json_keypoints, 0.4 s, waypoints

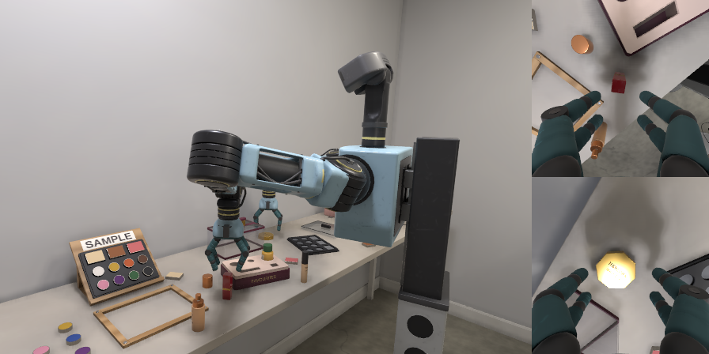R 548 -338 57, 0 0 -100, -91 -42 0, 83, tips 19 -50 131, 19 50 131, -19 50 131, -19 -50 131. L 381 202 114, 0 0 -100, -89 -46 0, 50, tips 19 33 131, 19 -33 131, -19 -32 131, -19 32 131. Base. Camera -129 924 497, 48 -87 -15, -87 -49 3
{"right": {"points": [548.6, -337.7, 177.1, 595.4, -316.2, 57.0, 501.4, -359.3, 57.2], "thumb": [19.0, -50.1, 131.1], "index": [18.6, 49.5, 131.0], "middle": [-18.6, 50.1, 131.0], "ring": [-18.6, -50.2, 130.9]}, "left": {"points": [381.4, 201.7, 234.4, 350.0, 185.8, 114.5, 412.0, 218.1, 114.3], "thumb": [19.1, 32.8, 131.4], "index": [18.6, -33.2, 131.0], "middle": [-18.6, -32.5, 130.7], "ring": [-18.6, 32.4, 130.6]}, "base": [0.0, 0.0, 0.000]}

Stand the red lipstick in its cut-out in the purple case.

{"right": {"points": [548.4, -338.4, 176.9, 595.3, -316.3, 56.9, 501.6, -360.2, 56.9], "index": [18.6, 49.8, 130.9], "middle": [-18.6, 50.1, 131.6], "ring": [-18.6, -50.6, 131.8]}, "left": {"points": [388.3, 202.3, 194.6, 363.2, 193.5, 74.7, 412.5, 211.7, 74.6], "thumb": [19.1, 23.8, 129.7], "index": [18.6, -20.2, 128.9], "middle": [-18.6, -19.7, 128.6], "ring": [-18.6, 19.6, 128.5]}, "base": [0.0, 0.1, 0.000]}
